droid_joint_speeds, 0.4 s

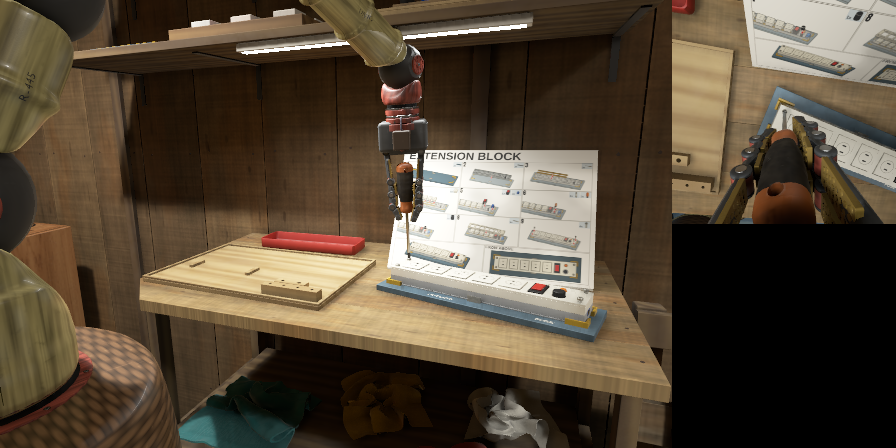R joints 4 25 22 70 0 58 149, 731 -48 957, 8 -1 -100, 46 -89 4, 27. Torso joints 140. Base. Camera -48 -530 1130, 74 64 -21, 65 -76 -2

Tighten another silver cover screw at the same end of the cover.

[0.01, -0.02, -0.01, 0.00, 0.00, 0.02, -1.32, 1.00, 0.000, 0.000, 0.000, 0.000]
